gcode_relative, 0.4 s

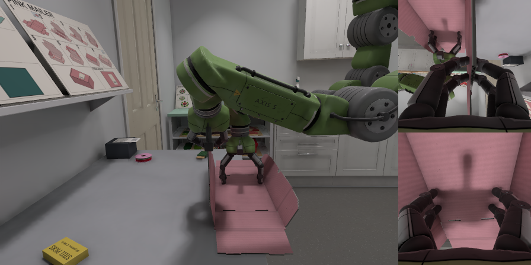R 524 -65 879, -3 0 -100, 100 -6 -3, 101, tips 18 -58 146, 18 59 146, -18 58 146, -18 -58 147. L 614 89 1056, -1 -76 -65, 100 -1 -1, 0, tips 18 16 143, 18 3 142, -18 4 141, -18 17 145. Base. Camera 587 725 1215, 9 -97 -22, -100 -8 -4

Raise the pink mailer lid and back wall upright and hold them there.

T1 G91 G1 X-0.4 Y-2.4 Z2.3 A0.9 B-0.6 C-0.1 S95.8
T1 M100 (index) 0.0 -1.4 0.0
T1 M100 (middle) 0.0 -1.2 0.6
T2 G91 G1 X-9.6 Y-0.5 Z-5.1
